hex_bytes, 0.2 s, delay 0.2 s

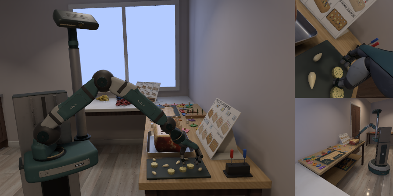R 197 516 970, 0 100 0, 100 0 10, 46, tips 15 17 124, 24 77 126, 7 77 126. Base. Camera 559, -1 19 98, 100 3 0

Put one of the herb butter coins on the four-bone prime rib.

8007FF817800800800863800800800800800800800800800800800800
